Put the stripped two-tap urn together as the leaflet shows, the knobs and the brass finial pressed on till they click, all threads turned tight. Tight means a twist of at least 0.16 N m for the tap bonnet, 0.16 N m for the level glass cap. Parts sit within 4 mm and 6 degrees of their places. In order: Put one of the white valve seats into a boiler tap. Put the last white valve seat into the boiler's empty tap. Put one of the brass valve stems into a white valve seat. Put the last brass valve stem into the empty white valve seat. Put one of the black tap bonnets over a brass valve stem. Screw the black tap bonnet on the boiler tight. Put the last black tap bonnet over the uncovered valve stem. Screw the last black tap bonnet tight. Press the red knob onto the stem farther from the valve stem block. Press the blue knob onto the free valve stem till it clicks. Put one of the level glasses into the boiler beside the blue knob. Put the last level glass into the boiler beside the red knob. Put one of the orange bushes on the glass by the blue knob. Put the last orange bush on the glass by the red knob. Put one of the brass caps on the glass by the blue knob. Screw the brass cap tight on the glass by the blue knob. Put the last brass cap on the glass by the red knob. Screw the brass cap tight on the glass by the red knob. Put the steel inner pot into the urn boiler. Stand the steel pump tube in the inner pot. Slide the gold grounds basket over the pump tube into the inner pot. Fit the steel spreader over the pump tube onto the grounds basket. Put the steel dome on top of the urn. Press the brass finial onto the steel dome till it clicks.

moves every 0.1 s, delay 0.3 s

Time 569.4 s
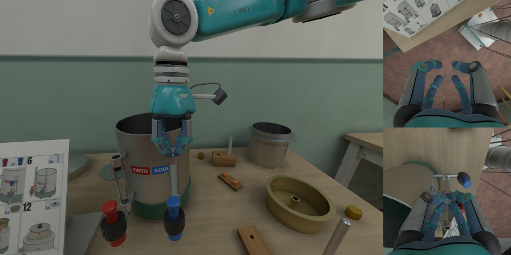C521 R492538313497600497436496423007t500491622i510500622m500511622r490500622e561465330 L389518239500600500590500543030t500522623i522500623m500478623r478500623e369468170

Rt500499500i500500501m500501500r499500500
Rt500498500i501500500m500502500r498500500
Rt500498500i502500500m500502500r497500500
Rt500497500i503500499m500503500r497500500
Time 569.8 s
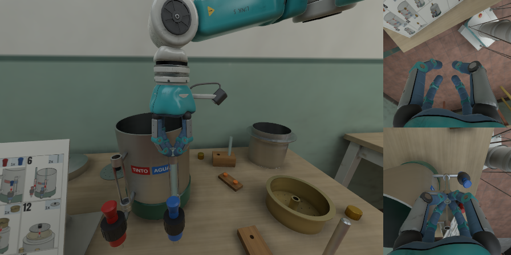C521 R492538313497600497436496423008t500490622i511500622m500511623r490500623e561465330 L389518239500600500590500543030t500522623i522500623m500478623r478500623e369468170

Rt500494500i506500500m500505500r494500500
Rt500494501
hold
Rm500502500
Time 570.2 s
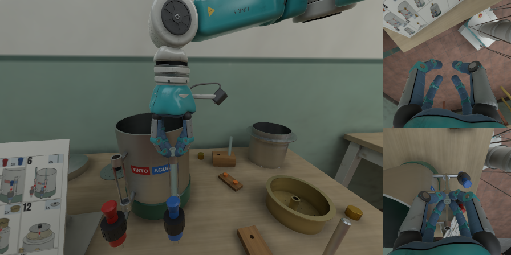C521 R492538313497600497436496423015t500487622i514500622m500515623r486500623e561465330 L389518239500600500590500543030t500522623i522500623m500478623r478500623e369468170

hold
hold
R500497499t500505500i496500500m500495500r504500500
Rm500495500
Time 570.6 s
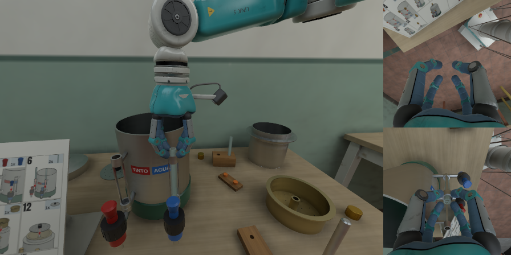C521 R492538313497600497436496423024t500482623i518500623m500519623r481500623e561465330 L389518239500600500590500543030t500522623i522500623m500478623r478500623e369468170

R500497499t500505500i495500500m500495500r504500500
Rt500505500i495500500m500495500r505500500
Rt500505500i495500500m500495500
Rt500505500i495500500m500495500r505500500
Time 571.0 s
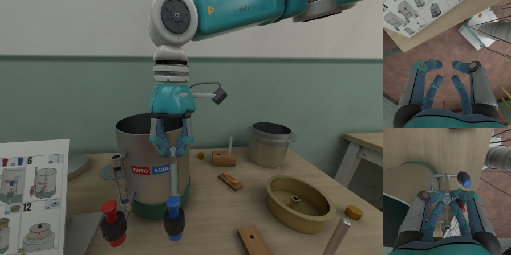C521 R492538313497600497436496423016t500486623i516500623m500515623r484500623e561465330 L389518239500600500590500543030t500522623i522500623m500478623r478500623e369468170

Rt500500499i499500500m500499500r505500500
Rt500511493i484500491m500482490r516500491
Rt500522484i470500476m500468475r529500477
Rt500529477i462500463m500461462r537500464
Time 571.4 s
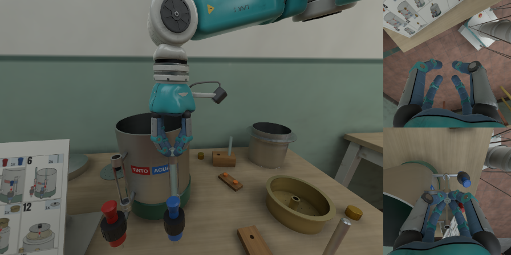C521 R492537313497600497436496423011t500489624i512500624m500513625r488500624e561465330 L389518239500600500590500543030t500522623i522500623m500478623r478500623e369468170

Ri463500465m500462464
R500495499r535500466
R500490499
R501485500
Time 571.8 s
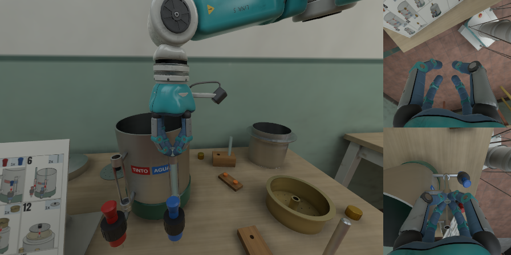C521 R492537313497600497436496423007t500491622i510500622m500511623r490500622e561465330 L389518239500600500590500543030t500522623i522500623m500478623r478500623e369468170

R501483499
R500485499501500499500
R500490499
hold
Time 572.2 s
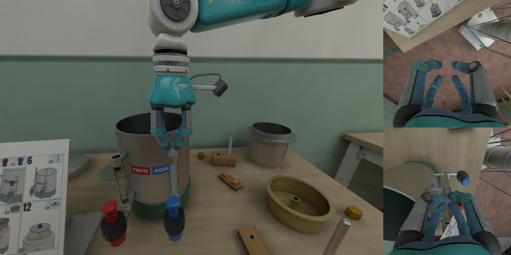C521 R492533313497600497436496423007t500491622i510500622m500511623r490500622e561463330 L389518239500600500590500543030t500522623i522500623m500478623r478500623e369468170

R501498500
hold
hold
hold
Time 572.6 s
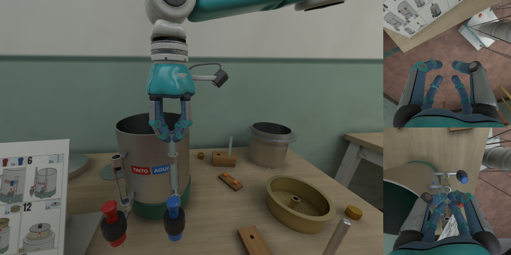C521 R492530313498600498436497423007t500491622i510500622m500511623r490500622e561461330 L389518239500600500590500543030t500522623i522500623m500478623r478500623e369468170

hold
R500502499
R500505499
R501508499
R501509499
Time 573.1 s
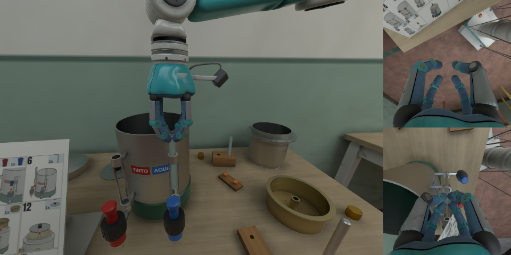C521 R492530313498600498436497423007t500491622i510500622m500511623r490500622e561461330 L389518239500600500590500543030t500522623i522500623m500478623r478500623e369468170

R500507499
R500504500
R500502500
R500501499
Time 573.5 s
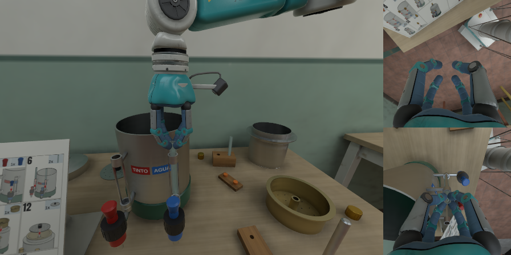C521 R492534313498600498436497423007t500491622i510500622m500511623r490500622e561463330 L389518239500600500590500543030t500522623i522500623m500478623r478500623e369468170

R501502499
R501502499
R501501499
R500502499
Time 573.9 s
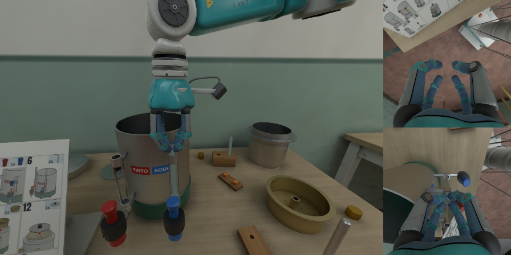C521 R491536313498600498436497423007t500491622i510500622m500511623r490500622e560464330 L389518239500600500590500543030t500522623i522500623m500478623r478500623e369468170

R500503500
R500503500
hold
R501500499
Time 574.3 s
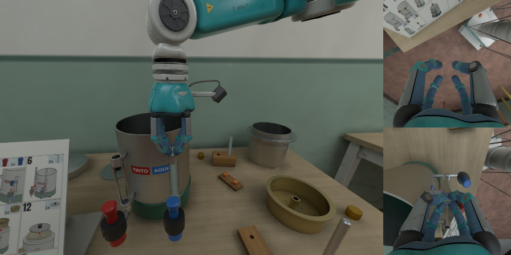C521 R491537313498600498436497423007t500491622i510500622m500511623r490500622e560465330 L389518239500600500590500543030t500522623i522500623m500478623r478500623e369468170

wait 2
Rt500519487i473500480m500472479r526500480
Rt500505498i493500497m500492497r507500497
Rt500499500i501500500m500501500r499500500
Rt500498500i502500500m500502500r498500500
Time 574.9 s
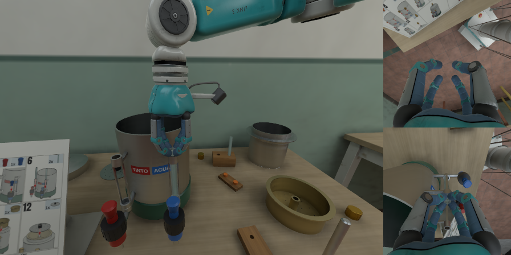C521 R491538313498600498436497423007t500491622i510500622m500511623r490500622e560465330 L389518239500600500590500543030t500522623i522500623m500478623r478500623e369468170

Rt500497499i503500499m500503499r497500499
Rt500495499i505500499m500505499r496500499
Rt500493500i506500500m500506499r494500500
Rt500495501m500504500r495500501
hold
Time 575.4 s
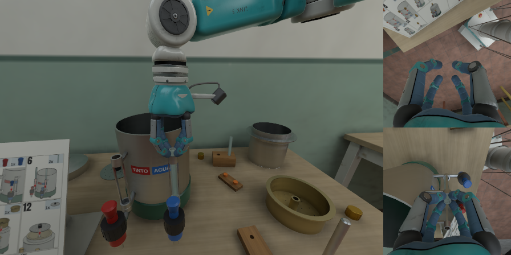C521 R492538313498600498436497423013t500488622i513500623m500514623r487500622e560465330 L389518239500600500590500543030t500522623i522500623m500478623r478500623e369468170

hold
hold
hold
R500496500t500505500i496500500m500496500r504500500
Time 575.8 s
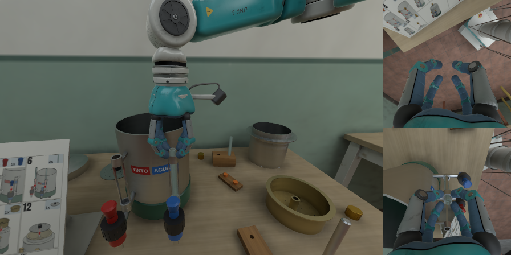C521 R492538313498600498436497423024t500482623i519500623m500519623r482500623e560465330 L389518239500600500590500543030t500522623i522500623m500478623r478500623e369468170

R500495500
R501496500t500505500m500496500r504500500
Rt500505500i496500500m500495500r504500500
Rt500504500i496500500r504500500
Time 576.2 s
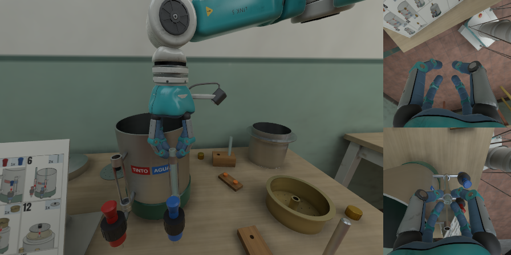C521 R491538313498600498436497423023t500482623i519500623m500518623r482500623e560465330 L389518239500600500590500543030t500522623i522500623m500478623r478500623e369468170

Rt500505500i496500500m500495500r505500500
Rt500499500i495500500m500500499r505500500
Rt500499500i501500500r503500500
R500499500t500512493i484500491m500482490r515500491
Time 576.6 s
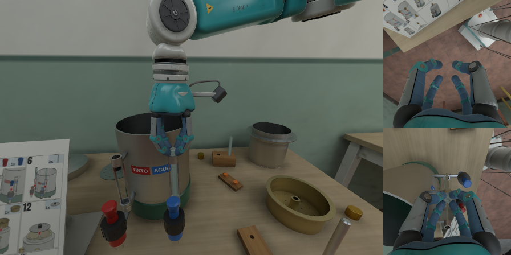C521 R492537313498600498436497423012t500489623i514500623m500514623r487500623e560465330 L389518239500600500590500543030t500522623i522500623m500478623r478500623e369468170

Rt500523485i470500477m500468478r529500477
Rt500521487i472500480m500472481r527500479
Rt500506497i491500496m500491496r509500496
Rt500497500i502500501m500503500r498500501
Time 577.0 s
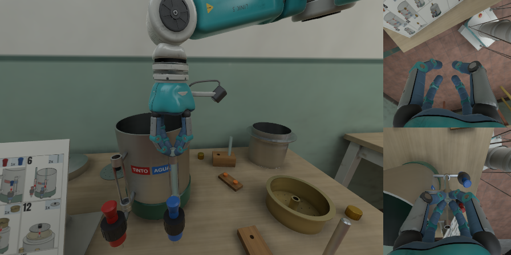C521 R492537313498600498436497423010t500489623i513500623m500513622r490500623e560465330 L389518239500600500590500543030t500522623i522500623m500478623r478500623e369468170

Rt500496500i504500501m500504500r496500501
Rt500495500i505500500m500505500r495500500
Rt500495500i505500500m500505500r495500500
Rt500494500m500505500r493500500
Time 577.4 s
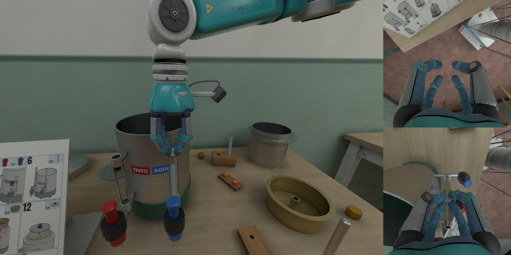C521 R491537313498600498436497423010t500489623i513500623m500513623r490500623e560465330 L389518239500600500590500543030t500522623i522500623m500478623r478500623e369468170

Rt500496500m500502500
hold
hold
hold
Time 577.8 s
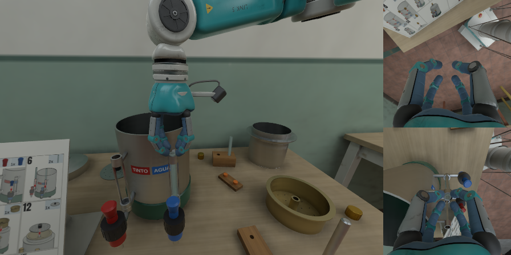C521 R491537313498600498436497423022t500483623i518500623m500518623r484500623e560465330 L389518239500600500590500543030t500522623i522500623m500478623r478500623e369468170

hold
R501494499t500492500i508500500m500509501r492500500
R501489499
R501482500
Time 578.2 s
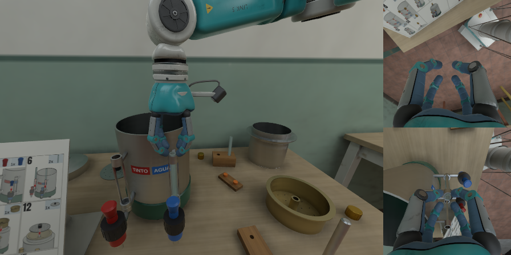C521 R491537313498600498436497423025t500481623i519500624m500519623r481500623e560465330 L389518239500600500590500543030t500522623i522500623m500478623r478500623e369468170

R502477502m500503500
R505477509
R510480516
R515484525
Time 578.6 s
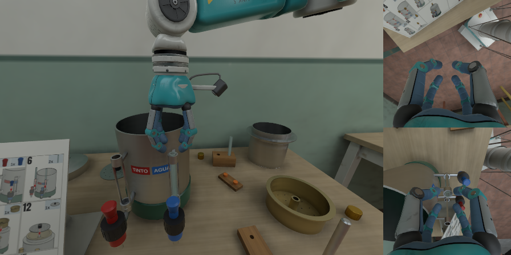C521 R492533313498600498436497423040t500473623i526500624m500526624r474500623e561463330 L389518239500600500590500543030t500522623i522500623m500478623r478500623e369468170

R520487533
R525493539
R528498544
R530504547501499500500
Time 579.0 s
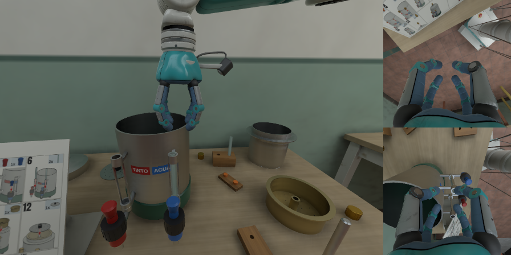C521 R496524321498600498436497423041t500473623i527500624m500527623r473500623e568459329 L389518239500600500590500543030t500522623i522500623m500478623r478500623e369468170

R531508548
R532513547501499499500
R533516546501499499500e513507498
R533519546501499500500
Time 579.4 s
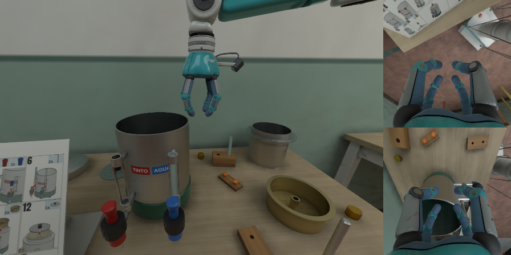C521 R508524340498600498436497423041t500473623i527500624m500527623r473500623e579460328 L389518239500600500590500543030t500522623i522500623m500478623r478500623e369468170

R532521545501499500500
R531523543501499500500
R531525542
R529525538501499499500
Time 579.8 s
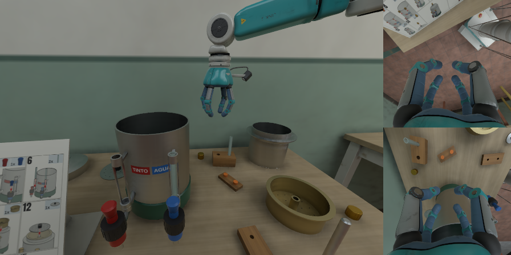C521 R522531361499600499437498422041t500473623i527500624m500527623r473500623e585464327 L389518239500600500590500543030t500522623i522500623m500478623r478500623e369468170

R526525534
R522523528
R518520522
R513517515
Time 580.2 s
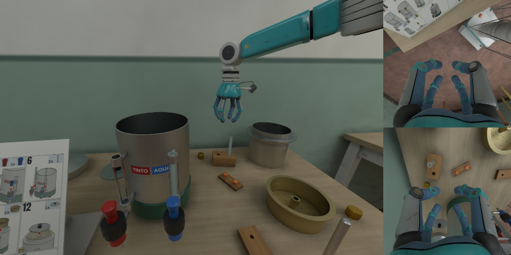C521 R536542379499600499438499421041t500473623i527500624m500527623r473500623e584472329 L389518239500600500590500543030t500522623i522500623m500478623r478500623e369468170

R507515509
R503511504
R501507501
hold
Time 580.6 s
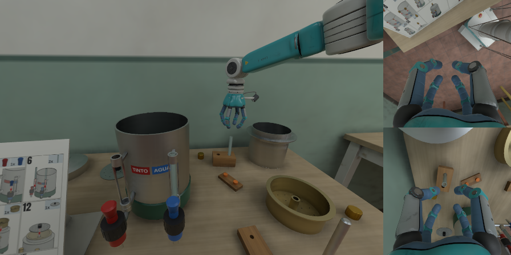C521 R544552390500600499439499421041t500473623i527500624m500527623r473500623e579480330 L389518239500600500590500543030t500522623i522500623m500478623r478500623e369468170

hold
hold
hold
hold
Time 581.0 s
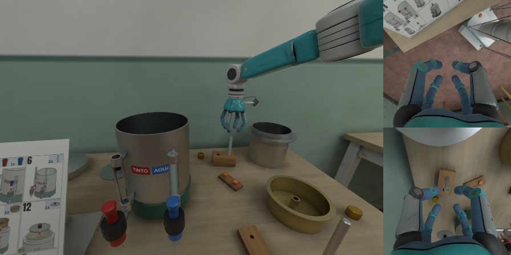C521 R545556391500600500439500421041t500473623i527500624m500527623r473500623e578482330 L389518239500600500590500543030t500522623i522500623m500478623r478500623e369468170

R501502499t500505500i494500500m500494500r506500500
R501507499501500501500
R500513500t500505500i494500500m500494500r506500500
R501516500t500505500i493500499m500494499r506500499
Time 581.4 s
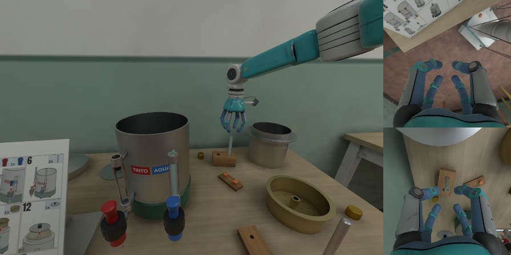C521 R545556391500600500439500421041t500473623i527500624m500527623r473500623e578482330 L389518239500600500590500543030t500522623i522500623m500478623r478500623e369468170

R500516500t500505500i494500499m500494499r506500499
R500513500t500505500i494500500m500495500r506500500
R500508499t500505500i495500500m500495500r505500500
R501505499t500505500i495500500m500496500r505500500
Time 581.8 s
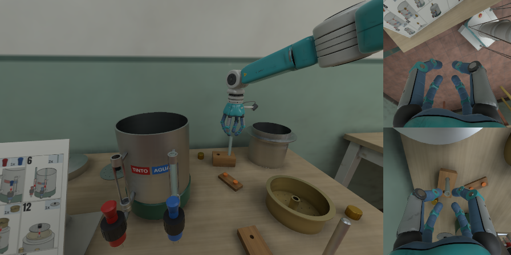C521 R545562391499600500439500421028t500479623i520500624m500521623r479500623e577485330 L389518239500600500590500543030t500522623i522500623m500478623r478500623e369468170

Rt500505500i494500500m500495500r505500500
Rt500505500i495500500m500495500r505500500
Rt500505500m500495500r503500500
Rt500505497i491500495m500492496r509500495
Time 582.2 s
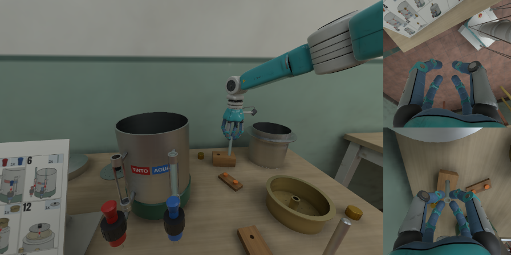C521 R545566391499600500439500421016t500485623i514500623m500515623r485500623e575488330 L389518239500600500590500543030t500522623i522500623m500478623r478500623e369468170

Rt500516489i475500482m500476483r525500483
Rt500525481i464500468m500465469r536500469
Rt500527478i462500464m500463465r538500465
Rt500526479i463500465m500464466
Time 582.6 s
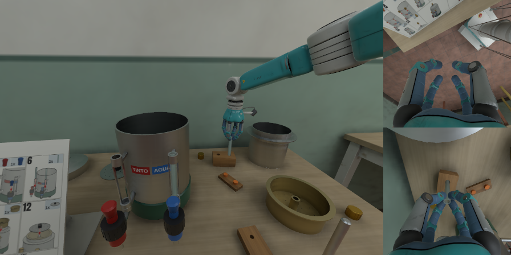C521 R545567391499600500439500421010t500489623i511500624m500512624r488500623e575488330 L389518239500600500590500543030t500522623i522500623m500478623r478500623e369468170

Rm500464467r537500466
hold
hold
R500494499
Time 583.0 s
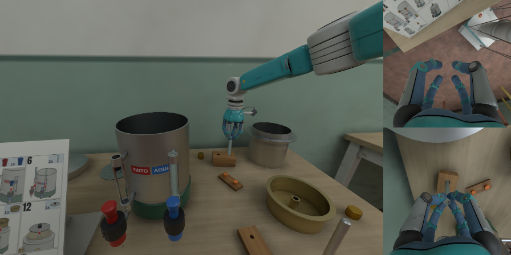C521 R545567391499600500439500421007t500490622i510500622m500511622r489500622e575489330 L389518239500600500590500543030t500522623i522500623m500478623r478500623e369468170

R500488499
R500479500
R501472499
R501469499500498500500
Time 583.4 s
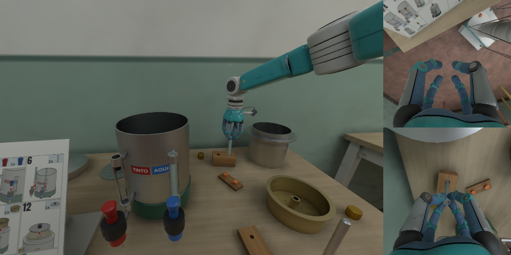C521 R545565391499600500439500421007t500490622i510500622m500511622r489500622e576487330 L389518239500600500590500543030t500522623i522500623m500478623r478500623e369468170

R501468498500496500500
R500465494500494500500
R500462490500492500500
R500460483500488500500
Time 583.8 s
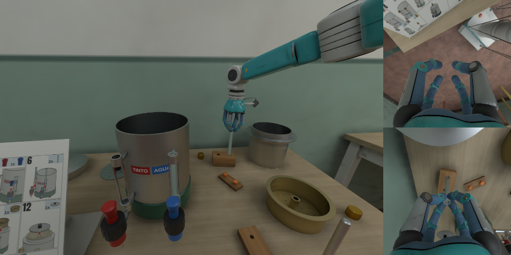C521 R545555391499600501440500420007t500490622i510500622m500511622r489500622e579482330 L389518239500600500590500543030t500522623i522500623m500478623r478500623e369468170

R499459475500485500500
R497459468500481500500
R494462462499477500500e521475489
R491464456499471499500
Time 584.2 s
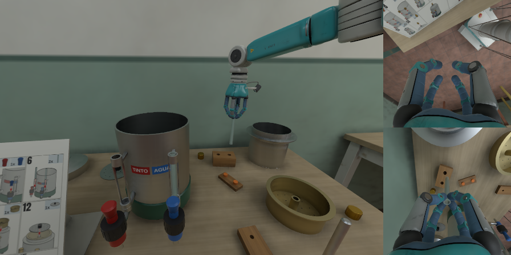C521 R545540387499600501451500413007t500490622i510500622m500511622r489500622e586472328 L389518239500600500590500543030t500522623i522500623m500478623r478500623e369468170

R488466452500465499500
R484469452500461500500
R481473454499458500500
R478476455499456500500
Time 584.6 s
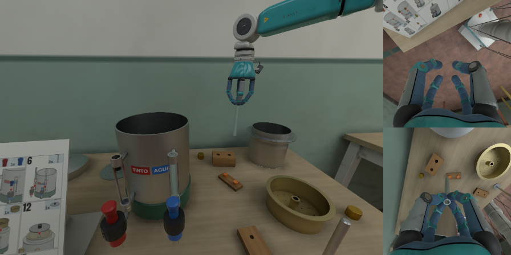C521 R542523370500600500484500401007t500491622i510500622m500511622r489500622e596461323 L389518239500600500590500543030t500522623i522500623m500478623r478500623e369468170

R477479458500455500500
R474481460500454500500
R472482462499454500500e482492506
R469483465499455500500e477491507
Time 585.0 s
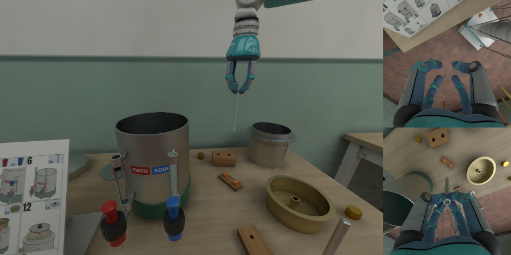C521 R533511350500600501546500411007t500491622i510500622m500511622r489500622e599456320 L389518239500600500590500543030t500522623i522500623m500478623r478500623e369468170

R465484465499455500500
R460484466500455500500
R456484468500455500500
R451484471500458500500
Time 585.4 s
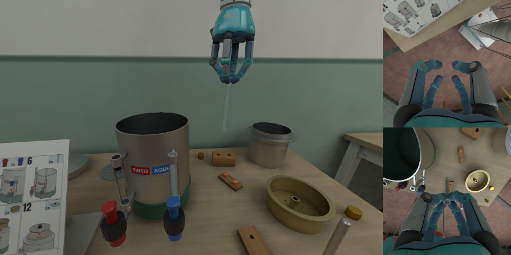C521 R521504334500600500592500462007t500491622i510500622m500511622r489500622e592453323 L389518239500600500590500543030t500522623i522500623m500478623r478500623e369468170

R449486474499463500500
R447488478499468501500
R447489483500474501500e446496495
R450491488500480501500e449495491
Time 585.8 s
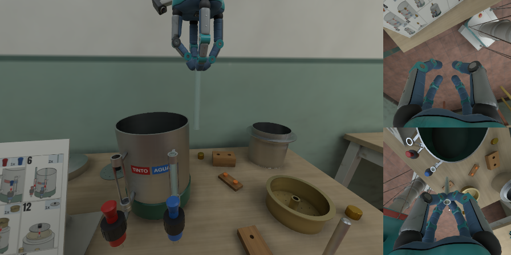C521 R501497320501600500596499528007t500491622i510500622m500511622r489500622e572451327 L389517239500600500590500543030t500522623i522500623m500478623r478500623e369468170

R454494491500484500500
R461497495500488500500
R467499498500491501500
R476502499501494501500
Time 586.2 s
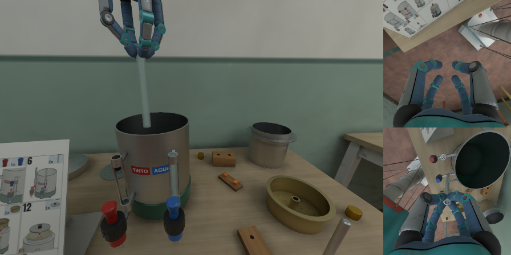C521 R478493312500600499577500564007t500491622i510500622m500511622r489500622e548450325 L389518239500600500590500543030t500522623i522500623m500478623r478500623e369468170

R484505500501496501500
R492506500
R498506499
R500503499
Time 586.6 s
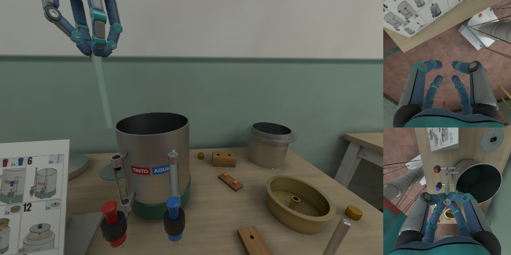C521 R463493311501600500566500575007t500491622i509500622m500511622r489500622e533451320 L389518239500600500590500543030t500522623i522500623m500478623r478500623e369468170

hold
hold
R501499500500499500500
hold
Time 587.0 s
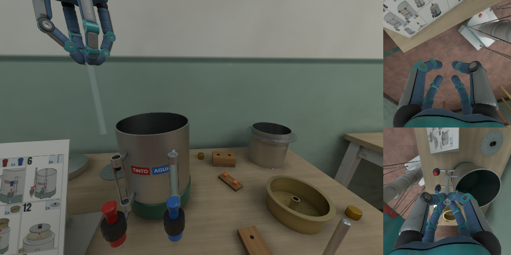C521 R460496311500600500565500576007t500491622i510500622m500511622r489500622e531453320 L389518239500600500590500543030t500522623i522500623m500478623r478500623e369468170

hold
hold
R501497499500504500500
R501495499500509500500
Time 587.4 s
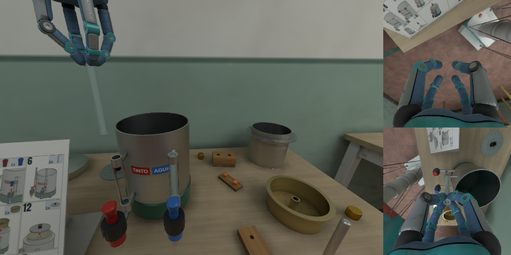C521 R460496311500600500564500577007t500491622i510500622m500511622r489500622e531453320 L389518239500600500590500543030t500522623i522500623m500478623r478500623e369468170

R500494500500516500500
R498494502500523500500
R498495504500532500500t500525480i464500466m500464466r537500465
R499497504500540500500
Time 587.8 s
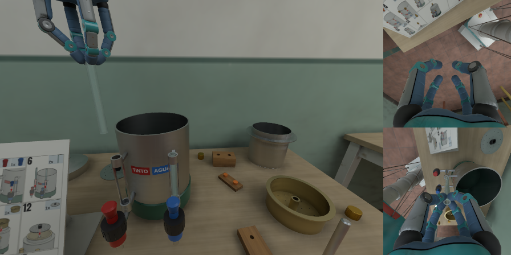C521 R460496311500600500569500572007t500491622i510500622m500511622r489500622e531452320 L389518239500600500590500543030t500522623i522500623m500478623r478500623e369468170

R502499503500545500500
R504499501501547499500
R505498499501548499500
R505498497500548500500
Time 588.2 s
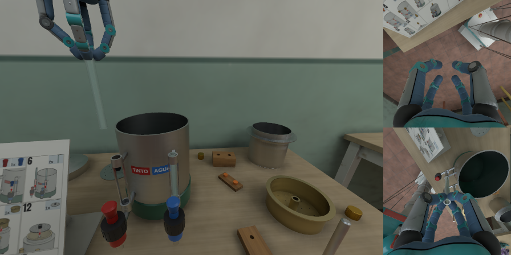C521 R460494313500600499594500533007t500490622i510500622m500511622r489500622e531450319 L389518239500600500590500543030t500522623i522500623m500478623r478500623e369468170

R505498497500548500500
R505498497500548500500
R505498497500548500500
R504498496500548500500
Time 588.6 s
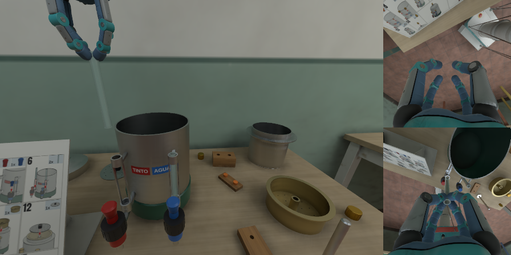C521 R461494313500600500592500462007t500490622i510500622m500511622r489500622e533447319 L389518239500600500590500543030t500522623i522500623m500478623r478500623e369468170

R505497496500549499500e505488496
R505497496500549499500e504487495
R505497496500546500500
R505498496500543500500
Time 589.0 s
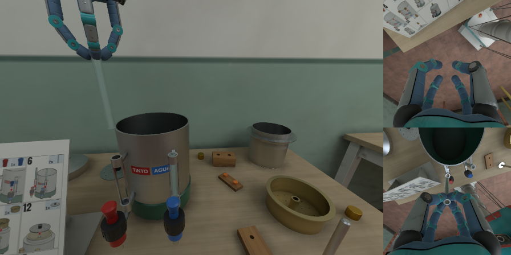C521 R463494312500600500543500410007t500490622i510500622m500511622r489500622e535444318 L389518239500600500590500543030t500522623i522500623m500478623r478500623e369468170

R506498496500538499500
R506498496500531500500
R504500496500525500500
R503503498500519500500
